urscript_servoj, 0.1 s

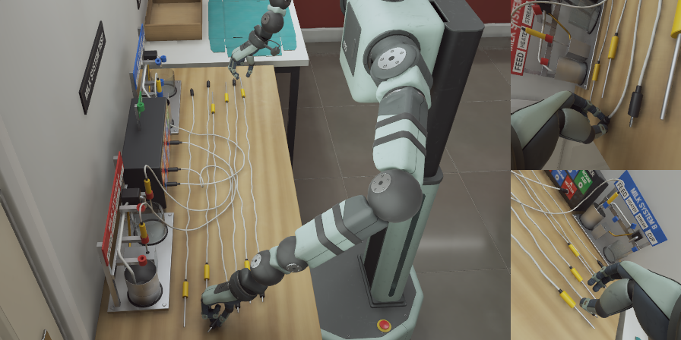R joints 130 50 -23 124 -24 29 -67, 370 -375 81, -1 -3 -100, 100 6 -1, 22, tips 13 22 105, 20 57 105, 5 56 105, -8 34 55. L joints 56 77 81 85 5 10 -115, 472 487 14, 14 30 -94, -94 35 -2, 0, tips 11 -31 104, 18 -48 105, 6 -37 57, -9 -34 51. Torso joints 833. Base. Camera 437 1113 1039, -6 -73 -68, -100 7 1
servoj([2.2646, 0.8769, -0.4032, 2.1627, -0.4256, 0.5012, -1.1736]) # right
rq_move(186) # right
set_thumb([0.013, 0.022, 0.105]) # right
set_index([0.020, 0.057, 0.105]) # right
set_middle([0.005, 0.056, 0.105]) # right
set_ring([-0.008, 0.034, 0.055]) # right
servoj([0.9825, 1.3368, 1.4079, 1.4880, 0.0855, 0.1761, -2.0035]) # left
rq_move(255) # left
set_thumb([0.011, -0.031, 0.104]) # left
set_index([0.018, -0.048, 0.105]) # left
set_middle([0.006, -0.037, 0.057]) # left
set_ring([-0.009, -0.034, 0.051]) # left
set_torso([0.833])
set_base([0.000, 0.000, 0.0000])

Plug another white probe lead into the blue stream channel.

servoj([2.2643, 0.8761, -0.4020, 2.1626, -0.4241, 0.5015, -1.1719]) # right
rq_move(185) # right
set_thumb([0.013, 0.022, 0.104]) # right
set_index([0.021, 0.057, 0.105]) # right
servoj([0.9811, 1.3344, 1.4062, 1.4856, 0.0868, 0.1740, -2.0032]) # left
rq_move(253) # left
set_thumb([0.015, -0.042, 0.100]) # left
set_index([0.015, -0.037, 0.101]) # left
set_middle([0.006, -0.037, 0.056]) # left
set_ring([-0.009, -0.032, 0.050]) # left
set_base([0.000, 0.000, 0.0004])
